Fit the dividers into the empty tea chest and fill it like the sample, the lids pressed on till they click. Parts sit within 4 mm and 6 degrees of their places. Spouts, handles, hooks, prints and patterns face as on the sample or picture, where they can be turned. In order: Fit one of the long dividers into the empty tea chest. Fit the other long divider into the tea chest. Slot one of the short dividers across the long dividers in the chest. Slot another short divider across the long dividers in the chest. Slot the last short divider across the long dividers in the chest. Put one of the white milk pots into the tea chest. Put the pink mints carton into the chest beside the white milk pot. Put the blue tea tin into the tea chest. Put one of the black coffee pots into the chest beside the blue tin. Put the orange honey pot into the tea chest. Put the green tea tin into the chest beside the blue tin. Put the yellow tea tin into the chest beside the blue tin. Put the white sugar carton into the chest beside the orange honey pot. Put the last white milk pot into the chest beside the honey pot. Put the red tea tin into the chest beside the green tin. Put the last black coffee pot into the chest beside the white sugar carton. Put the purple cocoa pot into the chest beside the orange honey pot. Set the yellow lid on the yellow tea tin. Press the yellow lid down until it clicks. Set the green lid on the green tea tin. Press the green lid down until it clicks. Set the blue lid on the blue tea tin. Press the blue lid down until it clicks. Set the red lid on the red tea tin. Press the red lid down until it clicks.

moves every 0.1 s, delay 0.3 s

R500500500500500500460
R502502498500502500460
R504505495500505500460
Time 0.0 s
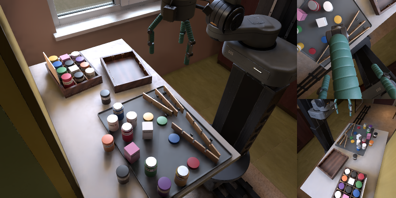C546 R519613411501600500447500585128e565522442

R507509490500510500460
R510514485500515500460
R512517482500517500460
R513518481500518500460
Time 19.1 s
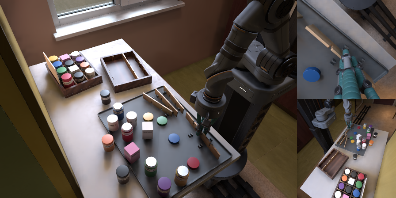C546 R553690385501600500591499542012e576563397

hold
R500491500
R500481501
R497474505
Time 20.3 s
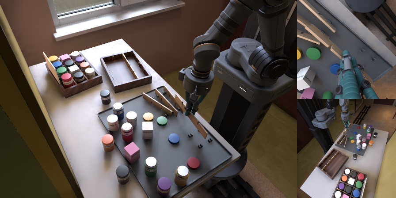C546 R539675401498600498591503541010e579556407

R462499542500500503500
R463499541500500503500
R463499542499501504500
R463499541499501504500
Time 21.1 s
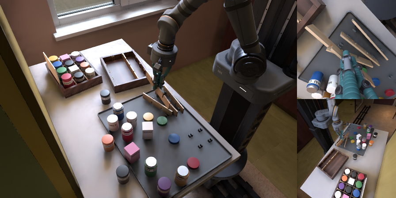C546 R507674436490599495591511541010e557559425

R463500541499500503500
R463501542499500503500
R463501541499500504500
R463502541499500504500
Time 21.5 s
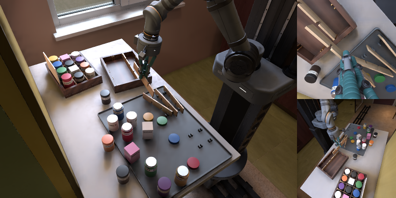C546 R493674452486599494591515540010e545564436

R463502541500501504500
R465504538500501504500
R469505534499500504500
R478507524
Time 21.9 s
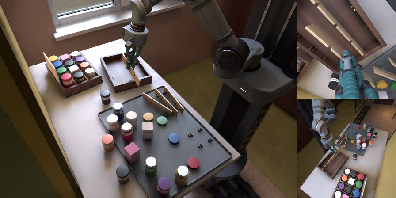C546 R477675470483598492590519540010e533571449

R487508513
R494505504
hold
hold
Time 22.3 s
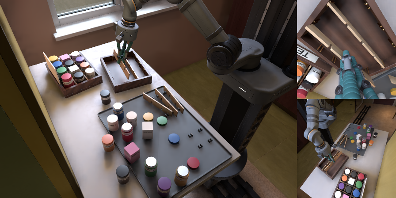C546 R464678485479597491589523539010e523578461

hold
R500503499
R499506498
R499506498
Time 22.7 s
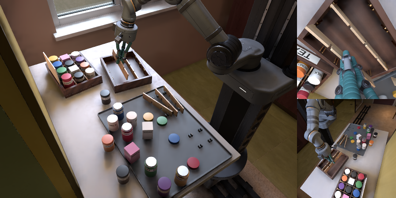C546 R463679485478597492589523539010e522579462

R500504498
R501503499499500500500
R500504500498500500500
R500503501
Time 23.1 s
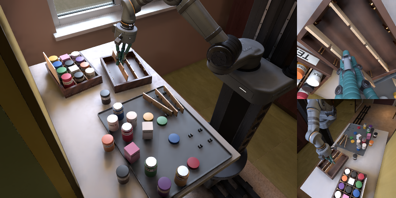C546 R463681485479597491589523539010e522580462

R500502501
R502502501
R502502501501500499500
R499502500503500494500
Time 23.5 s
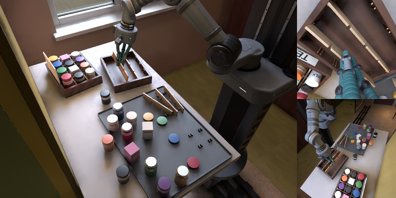C546 R463681485478597489589524538010e521581463

R498501499505500488500
R496502499506500485500
R496502499506500487500
R498501499504500492500
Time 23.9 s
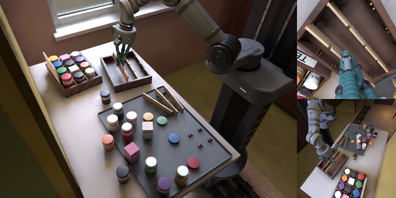C546 R463682485485599492590517539010e520581463

hold
R500500500
hold
R500501500
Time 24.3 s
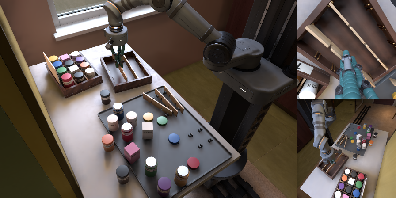C546 R462683484501600499592500540010e511586461

R500506500
R500512500501500500500
R500514500
R500513500
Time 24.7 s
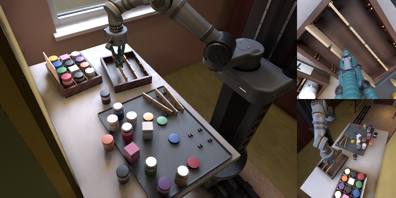C546 R462683484501600499592500540010e511586461

R500508501
hold
hold
R500500500
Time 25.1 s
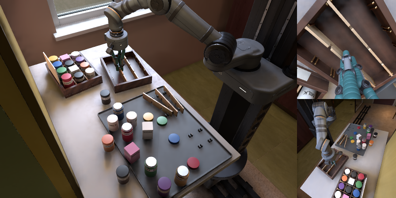C546 R462688484501600500592499540010e510589461

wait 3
R499500500500500500510
R499500500500500500508
hold
hold
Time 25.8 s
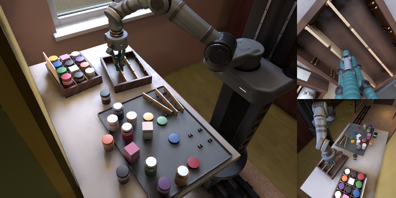C546 R462688484501600500592500540010e510589461

R501497500
R501490500
R502482499500500500506
R504478497
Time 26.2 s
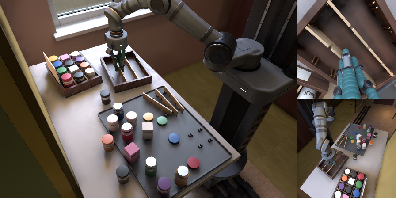C546 R462688484501600500592499540019e510589461

R512479492
R525486482
R535492473500499500500
R541495469
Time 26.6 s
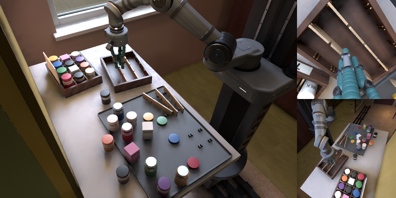C546 R462683484500600500592500540021e512585460

R542497468500499499500
R542499468
R543499468500499499500
R543499468500499499500
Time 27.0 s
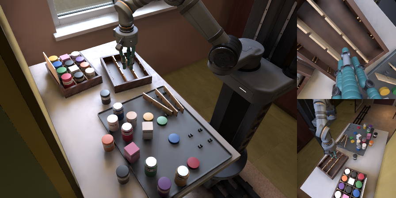C546 R476677474499600500591501541025e523575451

R543500468
R543501468500499498500
R543501467
R542502468500499499500
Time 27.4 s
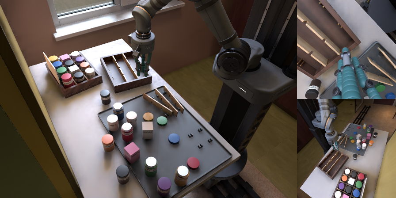C546 R494677460499600500591501542025e537566440

R542503468500498499500
R541504469
R536506473
R525508481
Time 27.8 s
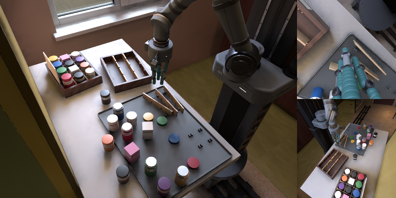C546 R513677446500600500590500543025e551561430

R515508489
R506505495
hold
hold
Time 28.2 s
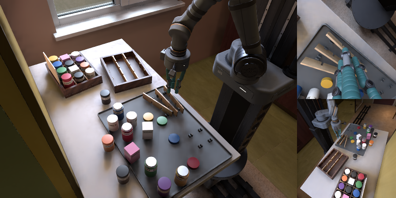C546 R528680435500600501590500544025e561558424

hold
R499505499499499500500
R499510498
R500516499
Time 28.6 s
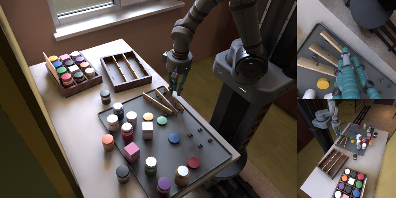C546 R529681434501600500590499544025e561558423

R500518500
R500516500
R500511500
hold
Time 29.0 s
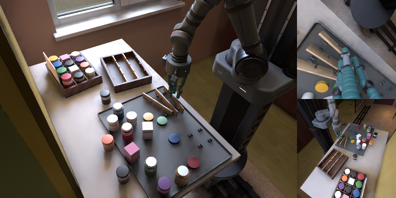C546 R529686433501600500589499545025e558560425

hold
R500500500
R500500500500500500475
hold
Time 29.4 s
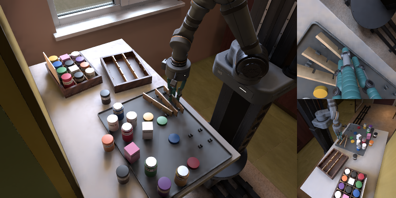C546 R529690434501600500589499545025e554563426

R500500500
hold
hold
hold
hold
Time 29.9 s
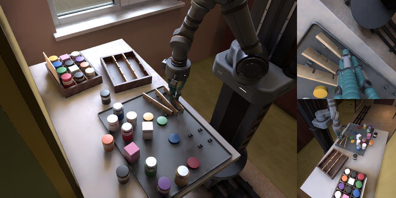C546 R529690433501600500589499545016e554563426

hold
R500491500
R499481501500499500500
R493472507500495500500
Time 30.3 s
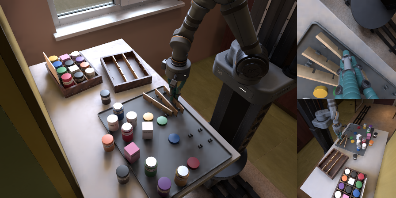C546 R529690433501600500589500545011e554563426

R485469515501491499500
R478476523502486499500
R473486527503483499500
R471492528503481499500
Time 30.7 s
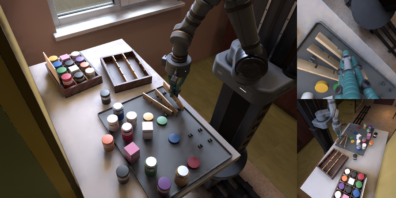C546 R528683434500600500588500548011e558559425

R470494529503481499500
R470496529504481500500
R471498529504481500500e482509511
R472498528503481500500
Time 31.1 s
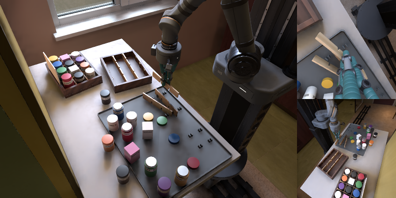C546 R519676443501600503577497564010e555558428

R472498528503481500500
R470499529504481500500
R470500529504481500500
R471500528504481500500
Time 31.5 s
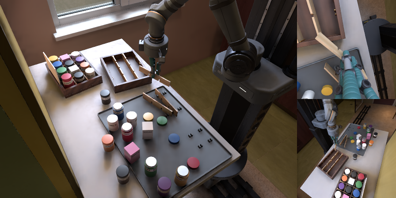C546 R505674457501600509552492585010e546562433

R471500528503482500500
R471500528503482500500
R471500529503481500500
R471501528504481500500
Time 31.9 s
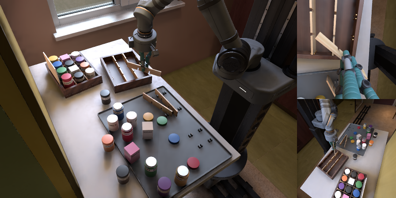C546 R492674470499599514526487596010e537565440

R471501528504481500500
R470502528503481500500
R471502528503481500500
R474503526503483500500
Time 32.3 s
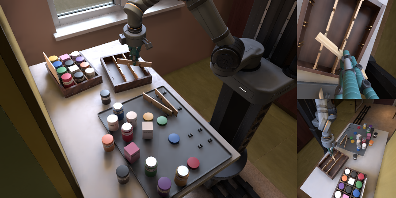C546 R480674482496598517499483599010e528569448

R477504522503485500500
R484506515502490501500
R490507509501494501500
R496505504
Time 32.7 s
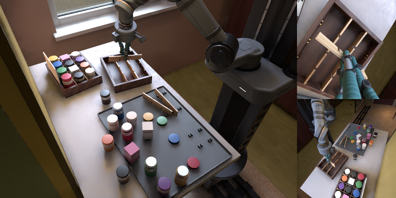C546 R468675494492598519472479594010e520574456

hold
hold
hold
R500500500501500499500
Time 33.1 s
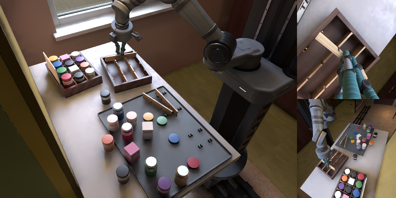C546 R463678498490597520462477590010e517577460

R499500500502500497500
R499500499502501496500
R500500499501501496500
R500500500501501497500
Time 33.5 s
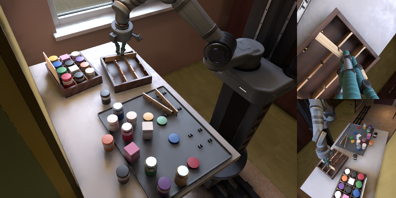C546 R463678498490597520462477590010e517578460

R500500501501501498500
R500503500
R500506500
R500505500
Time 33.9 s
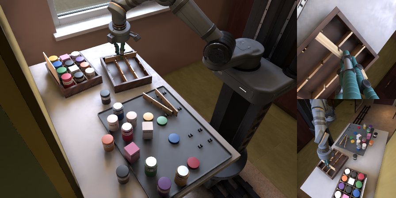C546 R463678498495597523462477589010e514579459

R501503500500500499500
R501503500
R500504500501500498500
R499503499
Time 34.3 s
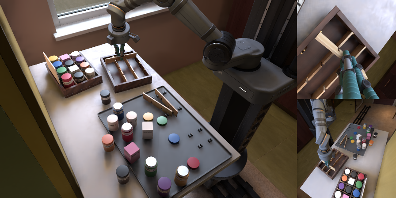C546 R463680498496597523462477590010e513580459

R500502498
hold
R501501498499500500500
R500502500494500497500
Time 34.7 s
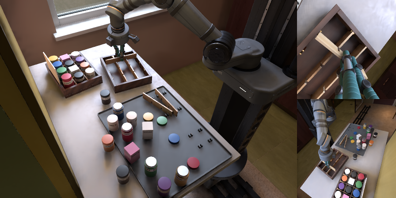C546 R463681498499597524461477589010e512582459

R499503502488500494500
R499504503485500493500
R498504503486500495500
R499502502491500498500
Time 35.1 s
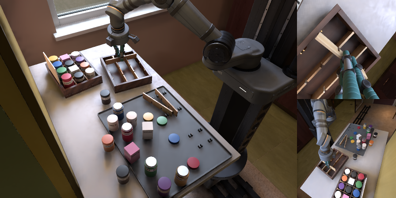C546 R463681498500598522461480590010e511582461

hold
R500500499499500500500
hold
hold
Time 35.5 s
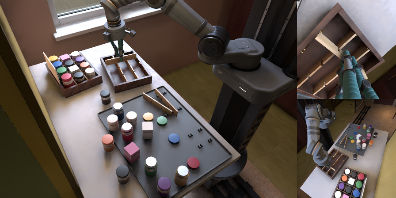C546 R462682499508600503460500592010e506588473

R500504500500500499500
R500508500
R500511500
R500513500
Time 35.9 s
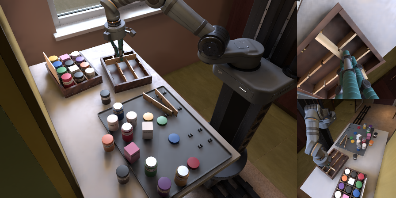C546 R462682499508600502460501592010e506588473

R500512500
R500509500
R500505500
hold
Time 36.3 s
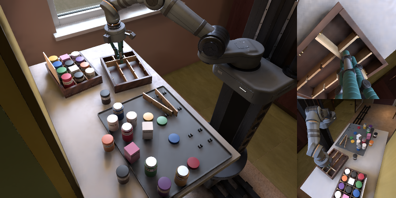C546 R462686499509600502460501592010e505590474

hold
R500501500
R500500500500500500510
R500500500500500500507
hold
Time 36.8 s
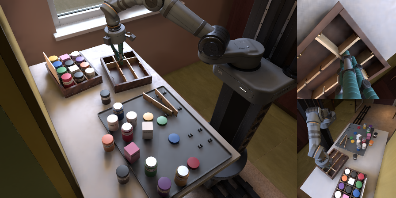C546 R462688499509600503460501592010e505591474

hold
R500498501
R500491500
R500483499500500500507
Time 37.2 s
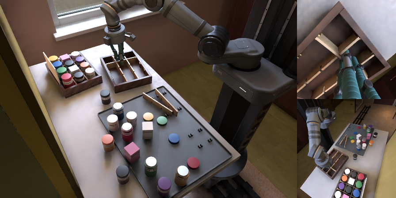C546 R462688499509600503460501592017e505591474

R502479496500502500500
R506480491500504500500
R514485478500509500500
R521491467501514501500
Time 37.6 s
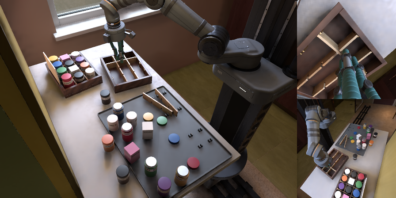C546 R462683499509600503460501592017e505589473

R524495461501517501500e520481467
R526497459500518501500e522483467
R526498459500519501500
R527498459500519501500
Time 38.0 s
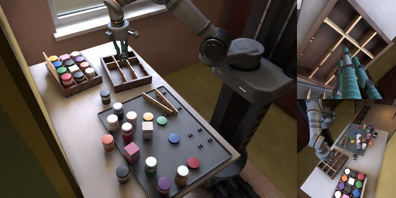C546 R467678491508600502472500596025e511581466

R526499459500518500500
R526500459500518500500
R526500460500518501500
R526500459500518501500
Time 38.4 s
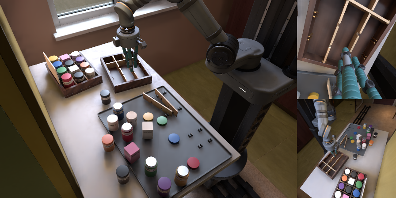C546 R479677473506600501499499600025e521573452

R526500458500518501500
R525501459500518501500
R526502459500518501500
R526503459500518501500
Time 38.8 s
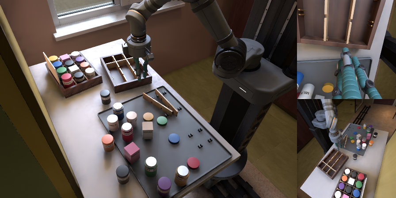C546 R491677453504600500529499596025e531567439

R526504459500518501500
R524506463500517500500
R518508472500513500500
R511508482499508500500
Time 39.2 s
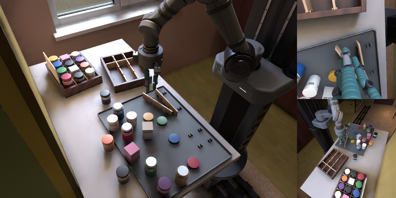C546 R502678436501600500554499584025e542563428

R505506492499504500500
hold
hold
hold
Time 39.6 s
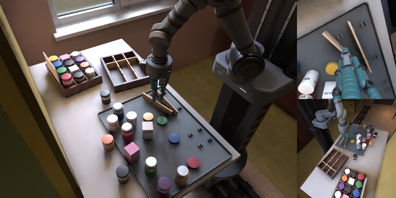C546 R509681425501600500567500575024e548563421

R501504499
R502510499
R501516499
R500518499
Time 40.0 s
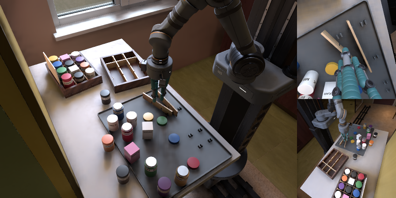C546 R509681425501600500567500574025e548563421

R500516500
R500511500
R500505500
hold
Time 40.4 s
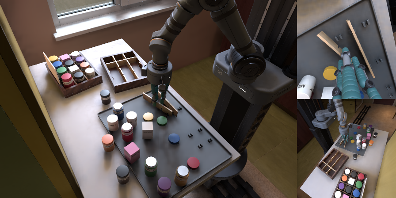C546 R510688425501600499567500574025e544566421

hold
R500500500500500500475
hold
hold
hold
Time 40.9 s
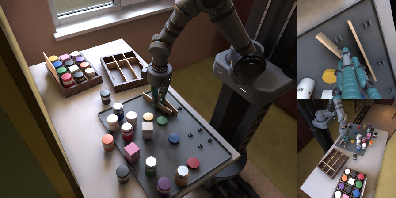C546 R510690425501600500567500574024e542567421

hold
hold
hold
hold
